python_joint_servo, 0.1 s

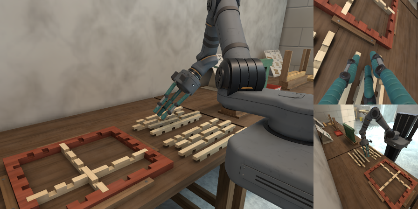R joints -6 46 36 118 -110 -67 138, 542 -1 96, 24 66 -71, 26 67 70, 31. Torso joints 714. Base. Camera -52 563 397, 70 -64 -31, -67 -74 1
arm.servo_j([-0.107, 0.802, 0.632, 2.067, -1.916, -1.164, 2.403])
arm.gripper.move(0.031)
torso.move(0.714)
base.move(0.000, 0.000, 0.000)

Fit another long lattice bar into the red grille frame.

arm.servo_j([0.029, 0.745, 0.669, 1.965, -2.082, -1.300, 2.410])
